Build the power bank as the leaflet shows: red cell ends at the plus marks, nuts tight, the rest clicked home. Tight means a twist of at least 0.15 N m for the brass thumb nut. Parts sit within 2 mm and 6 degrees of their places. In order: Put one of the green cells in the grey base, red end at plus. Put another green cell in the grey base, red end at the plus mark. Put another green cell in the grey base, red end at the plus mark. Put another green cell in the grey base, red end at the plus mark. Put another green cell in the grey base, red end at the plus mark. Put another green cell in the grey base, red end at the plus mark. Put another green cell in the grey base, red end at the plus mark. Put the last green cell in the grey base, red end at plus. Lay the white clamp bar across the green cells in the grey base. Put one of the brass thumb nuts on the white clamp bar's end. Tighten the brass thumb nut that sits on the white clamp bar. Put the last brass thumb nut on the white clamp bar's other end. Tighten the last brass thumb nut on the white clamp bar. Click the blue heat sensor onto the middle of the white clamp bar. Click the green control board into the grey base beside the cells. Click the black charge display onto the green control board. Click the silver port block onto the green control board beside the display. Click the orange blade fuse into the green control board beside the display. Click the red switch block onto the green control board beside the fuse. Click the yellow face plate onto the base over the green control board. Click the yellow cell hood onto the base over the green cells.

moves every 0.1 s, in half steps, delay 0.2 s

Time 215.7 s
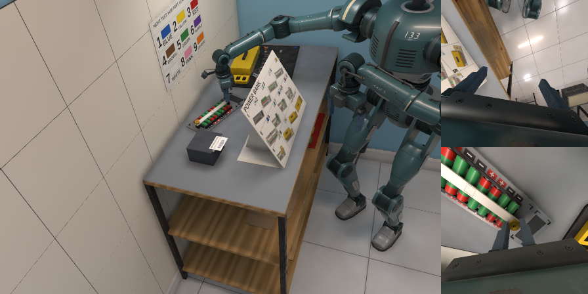C543 R480749604501600500481500598021e547682635 L583705494500600500556500417110e637669446

R500500500500548500500e501492503
R500500500500594500504
R500500500500616500500
R499500502500620500500
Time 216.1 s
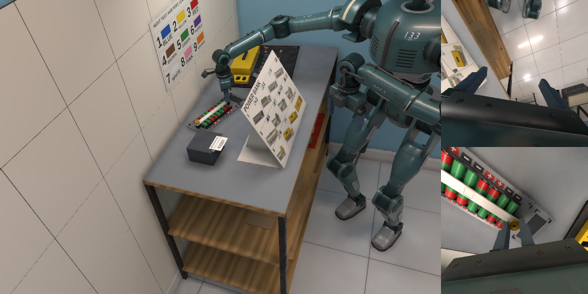C543 R480749604500600500505500600021e547681635 L583705494500600500556500417110e637669446

R499500502502620501500
R499500502503620499500
R499500502501620498500e499496497
R500500500500620500500
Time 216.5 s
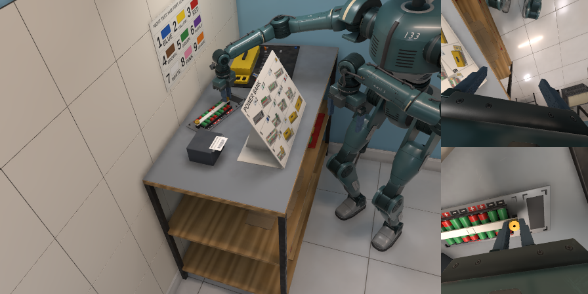C543 R480749604500600500580500560021e547682635 L583705494500600500556500417110e637669446

R499500502503620499500
R499500502501620498500
R499500502500620500500
R500500500500620500500
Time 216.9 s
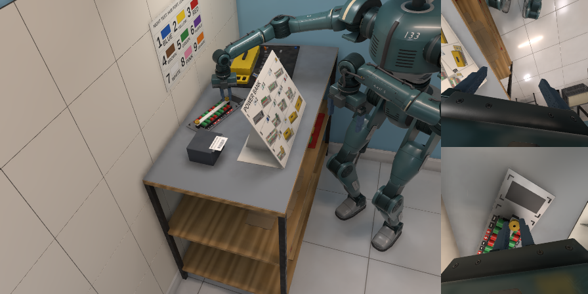C543 R480749604500600500597500475021e547682635 L583705494500600500556500417110e637669446

R500500500500620500500e499494502
R500500500501620498500
R500500500501620498500
R500500500503620499500
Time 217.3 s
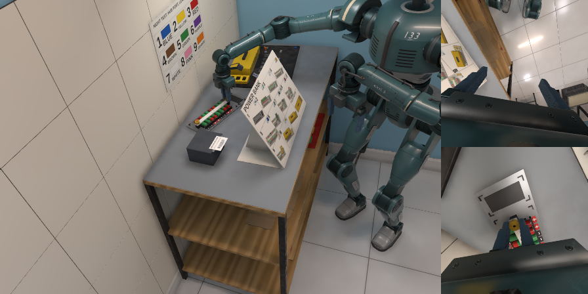C543 R480749604500600499542499409021e547682635 L583705494500600500556500417110e637669446

R500500500502620501500
R500500500502620501500
R500500500500622500500
R500500500500620500500e498498499
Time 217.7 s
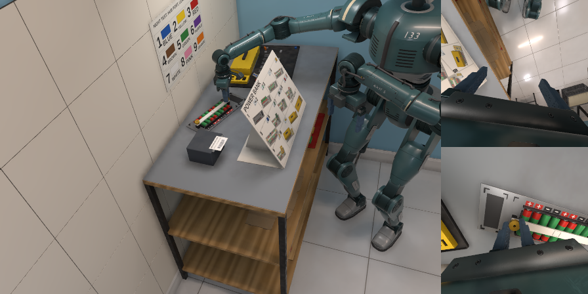C543 R480749604500600500457500410021e548683635 L583705494500600500556500417110e637669446

R500500500500620500500
R500500500501622498500
R500498500501620498500
R500498500501618498500
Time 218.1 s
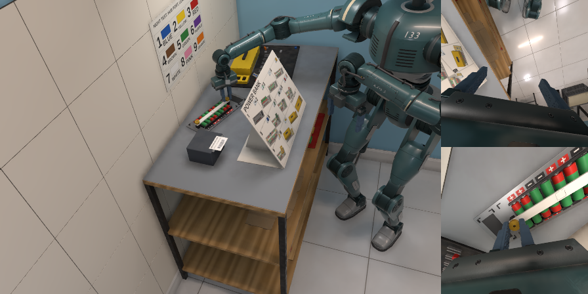C543 R480749605500600500403500477021e548683635 L583705494500600500556500417110e637669446

R500498500500618500500e499498502
R500498500502614501514
R500498500502572501508
R500500500500528500500
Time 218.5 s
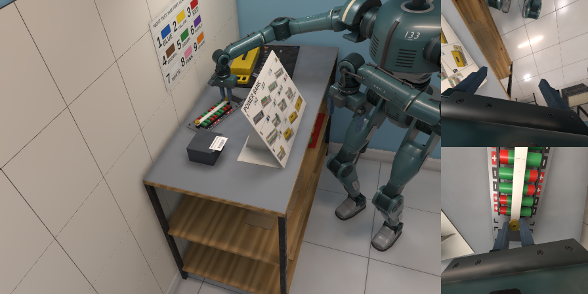C543 R480749605500600499420501559021e548683635 L583705494500600500556500417110e637669446

hold
R500502500500492500500
R501500498500450500500
R500500500500406500500
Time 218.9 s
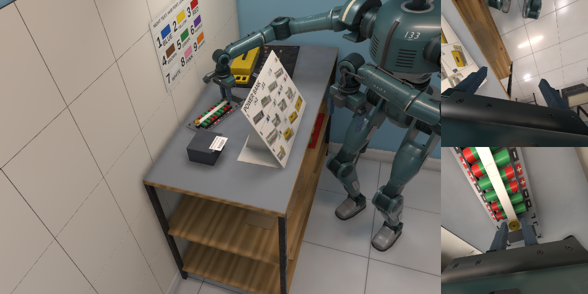C543 R480749605500600500434500575029e548684635 L583705494500600500556500417110e637669446

R500500500500384500500
R502500501500378500500e497494501
R500500500500378500500
R499500502500382500500
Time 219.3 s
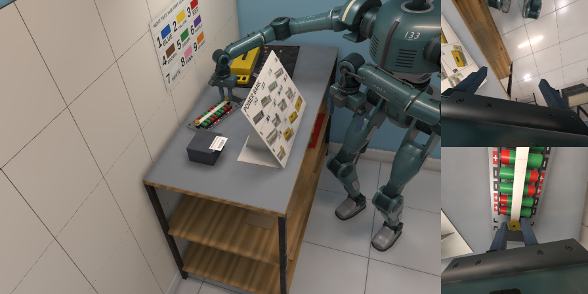C543 R480749604500600500402500517029e548683635 L583705494500600500556500417110e637669446

R500500500498382499500
R500500500498380499500
R500500500500380500500e496492498
R500500500500380500500
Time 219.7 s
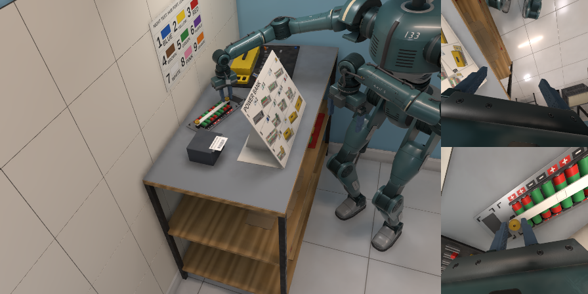C543 R480749605500600499424500435029e548683635 L583705494500600500556500417110e637669446

R500498500500380500500
R500500500500380500500
R500500500500380500500
R500500500498380499500
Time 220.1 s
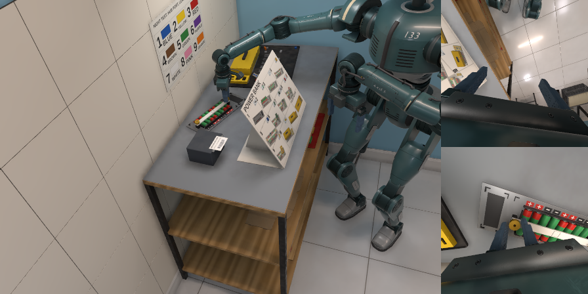C543 R480749605500600500502500400029e547682635 L583705494500600500556500417110e637669446

R501500498498380499500e498494499
R500500500500378500500
R500500500499380502500
R500500500499380502500
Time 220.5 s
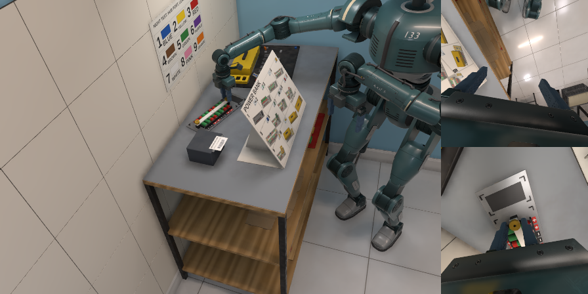C543 R480749604501600500579499439029e547682635 L583705494500600500556500417110e637669446

R500500500500382500500
R499500502500380500500e498494499
R500500500500378500500
R500500500500380500500
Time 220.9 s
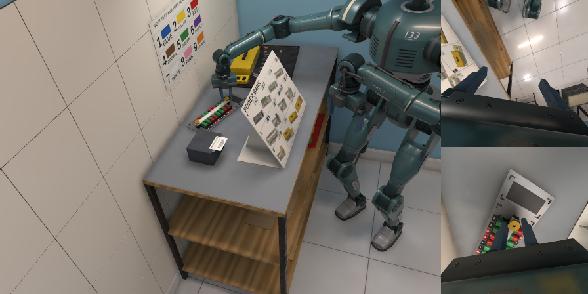C543 R480749604500600500598500522029e547681635 L583705494500600500556500417110e637669446

R500500500498382499500
R500500500498378499500
R500500500500378500500
R500500500499388502500e500494504
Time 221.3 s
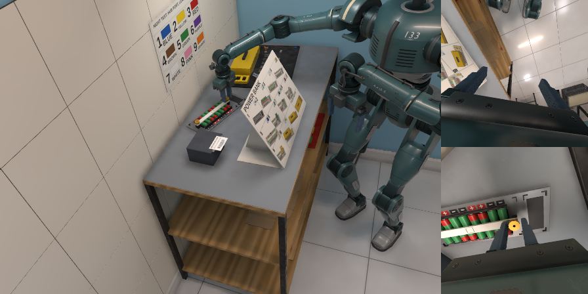C543 R480749605501600500545500589029e547681635 L583705494500600500556500417110e637669446

R500500500499430502500
R500500500500472500500
hold
hold
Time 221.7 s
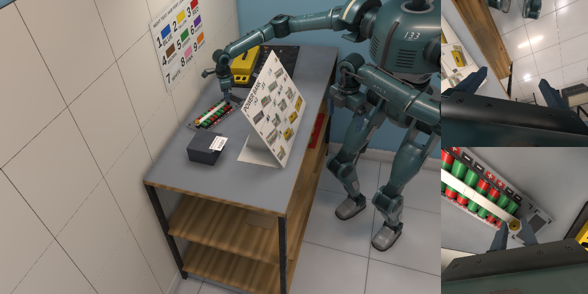C543 R480749605500600500481500598029e547681635 L583705494500600500556500417110e637669446

R500498500500502500485
hold
hold
hold
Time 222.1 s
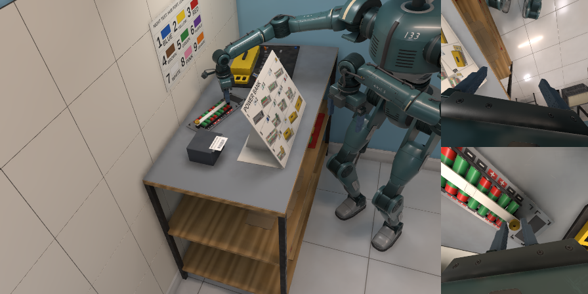C543 R480749604500600500481500598022e547681635 L583705494500600500556500417110e637669446

R500500500500508500500
R500500500500548500500
R500500500500592500504
R500500500500612500500
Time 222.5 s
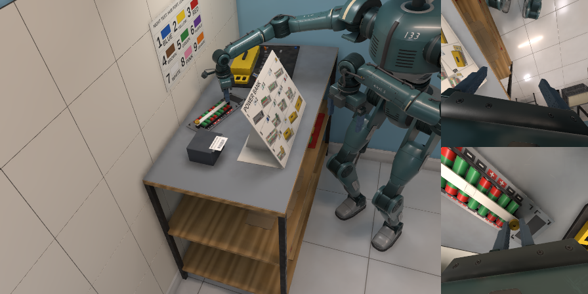C543 R480749604500600500488500599021e547681635 L583705494500600500556500417110e637669446

R499500502500618500500
R499500502500620500500e498496499
R499500502500618500500
R499500502501618498500
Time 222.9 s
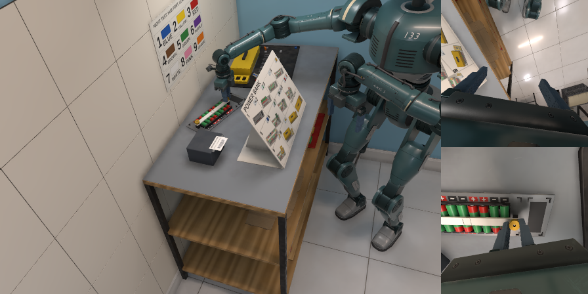C543 R480749604500600500564500577021e547681635 L583705494500600500556500417110e637669446

R499500502501618498500
R499500502503620499500
R499500502503618499500e497498497
R499500502501618498500
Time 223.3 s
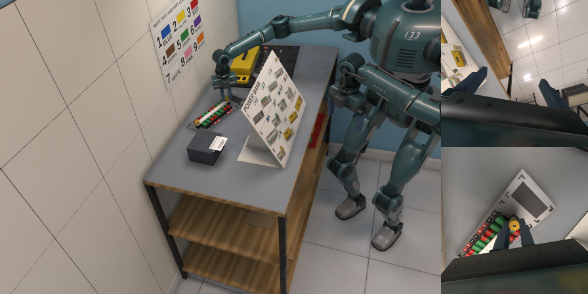C543 R480749604500600499600500500021e547682635 L583705494500600500556500417110e637669446

R499500502500618500500
R499500502500618500500
R500500500501620498500
R500500500501618498500e499500497
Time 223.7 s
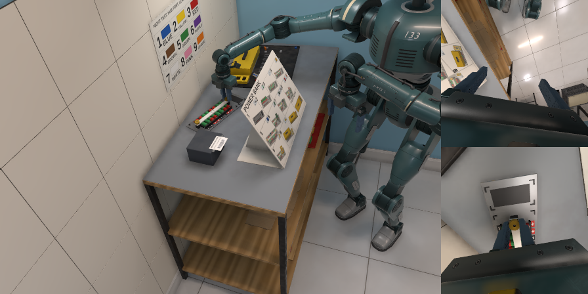C543 R480749604500600499565499424021e547682635 L583705494500600500556500417110e637669446

R500500500503620499500
R502500501502620501500
R502500501500618500500
R500500500500618500500e498498499
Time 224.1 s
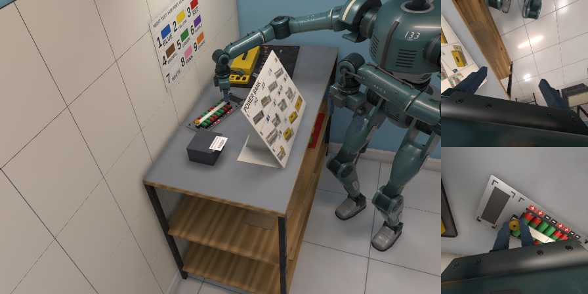C543 R480749604500600500483500402021e548683635 L583705494500600500556500417110e637669446

R500500500501618498500
R500500500501618498500
R500500500501618498500
R500500500502620501500
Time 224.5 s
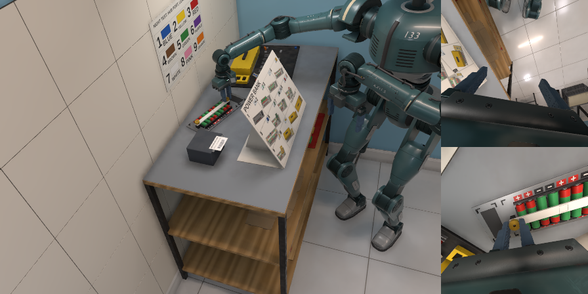C543 R480749605500600500414500450021e548683635 L583705494500600500556500417110e637669446

R500500500502620501500e499496502
R500500500500620500500
R500500500500612500515
R500500500500570500508
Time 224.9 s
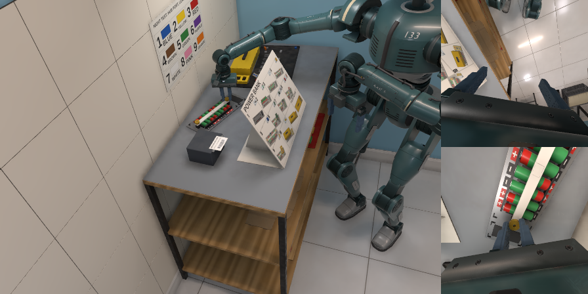C543 R480749605500600500406500534021e548683635 L583705494500600500556500417110e637669446

R500500500500526500500
hold
R500500500500492500500
R500500500500450500500
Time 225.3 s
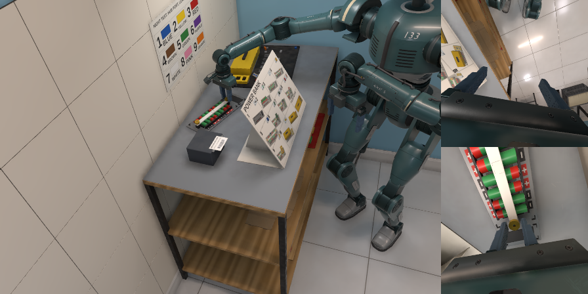C543 R480749605500600500428500570029e548683635 L583705494500600500556500417110e637669446

R500500500500408500500
R500500500500386500500
R500500500500382500500e498494499
R500500500500380500500
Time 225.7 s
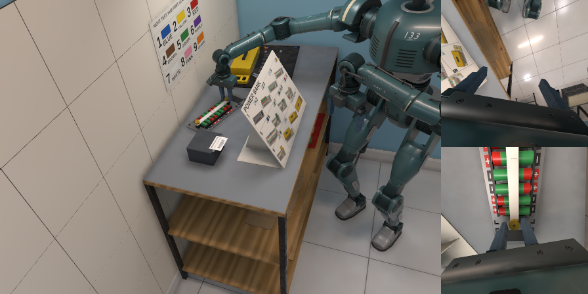C543 R480749605500600500405500532029e548684635 L583705494500600500556500417110e637669446

R500500500500380500500
R500500500498380499500
R500500500498380499500
R500500500500384500500e498494499
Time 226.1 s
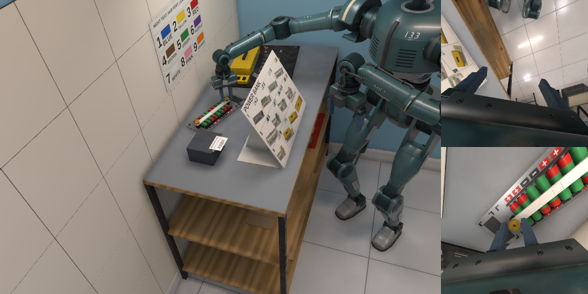C543 R480749605500600500415500447029e548683635 L583705494500600500556500417110e637669446

R500500500500384500500
R500498500500380500500
R500500500500380500500
R500500500500382500500
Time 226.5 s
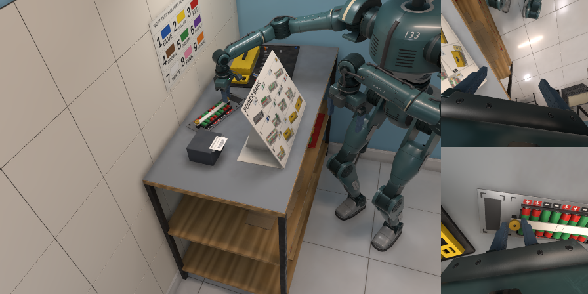C543 R480749605500600500486500401029e547682635 L583705494500600500556500417110e637669446

R500500500498382499500e500496500
R500500500498382499500
R500500500499382502500
R500500500499380502500
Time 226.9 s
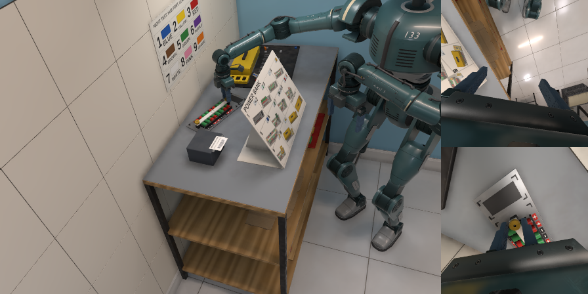C543 R480749605501600500558499419029e547682635 L583705494500600500556500417110e637669446

R500500500500380500500e498494499
R500500500500382500500
R498500499500382500500
R500500500500382500500
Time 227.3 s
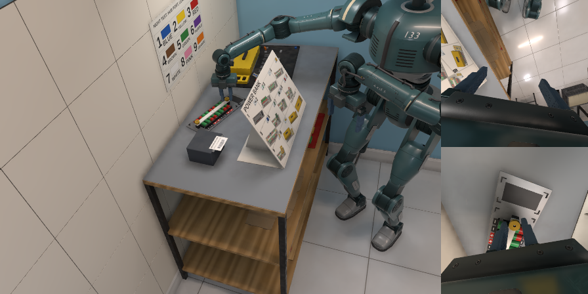C543 R480749605501600500600499504029e547681635 L583705494500600500556500417110e637669446

R500500500500382500500
R500500500499380502500
R500500500497382501500e497494501
R500500500498382499500
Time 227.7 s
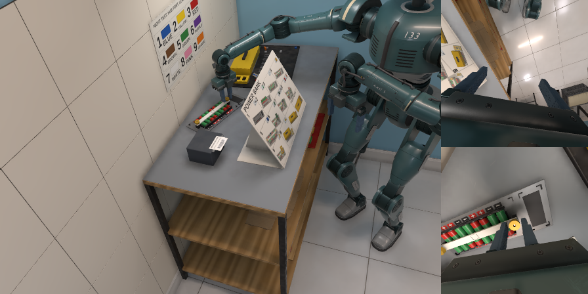C543 R480749605500600500562500578029e547682635 L583705494500600500556500417110e637669446

R500500500500388500500
R500502500500430500500
R500500500500474500500
hold
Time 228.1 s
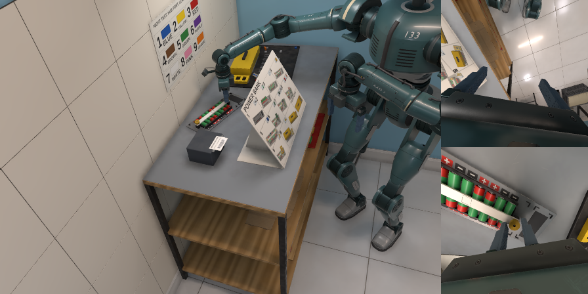C543 R480749604501600500485500599029e547681635 L583705494500600500556500417110e637669446

hold
R499500502500502500485
hold
R500500500
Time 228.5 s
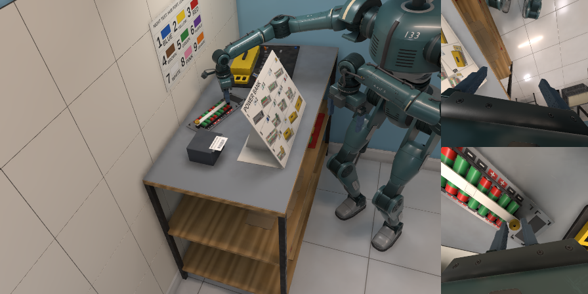C543 R480749605501600500481500598029e547681635 L583705494500600500556500417110e637669446

hold
R500500500500508500500
R500500500500548500500
R500500500502592501504
